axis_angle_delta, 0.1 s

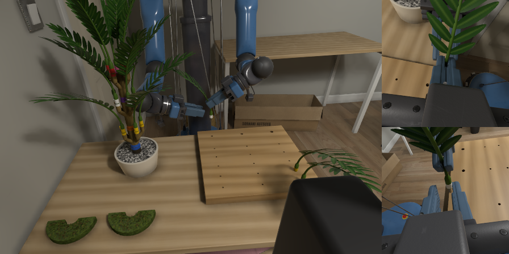R 501 -71 832, -9 94 -34, 99 10 0, 22. L 502 -31 861, -2 -84 -55, -100 2 0, 4. Base. Camera 1266 -165 1264, -84 6 -55, 11 99 -6

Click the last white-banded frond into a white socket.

right position: 0.0 0.0 0.0
left position: -0.5 -0.2 0.1; rotation: 0.00 0.11 -0.99 1.3; gripper: 0.0
base: 0.0 0.0 0.0
